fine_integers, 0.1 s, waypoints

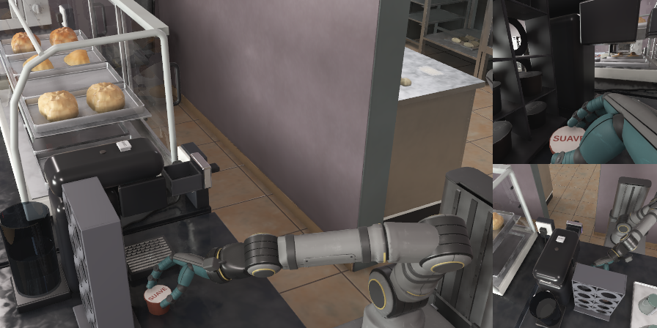R 551 -94 39, 77 2 -64, 13 -98 13, 40, tips 13 11 105, 18 60 105, 3 66 106. Camera 772 751 781, -38 -79 -48, -90 43 -1
55140,-9355,3860,27784,2622,13013,3961,1259,1112,10474,1769,6045,10500,320,6621,10586

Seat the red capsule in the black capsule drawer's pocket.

55154,-9364,3859,27796,2721,12986,2461,1259,1712,10374,1769,5945,10500,327,6198,10505
